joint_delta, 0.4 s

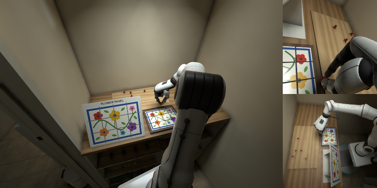R joints 42 17 97 13 80 -124, 528 -257 955, -4 -5 -100, 71 70 -7, 0, tips 22 53 176, 23 79 178, 9 64 89, -15 61 80, -31 60 72. Torso joints 438. Base. Camera 21 122 1517, 72 -30 -62, -39 -92 0

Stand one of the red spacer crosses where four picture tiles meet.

R441361692532344668500t502513497i502488496m500500500r500501499l501500500 B500500500
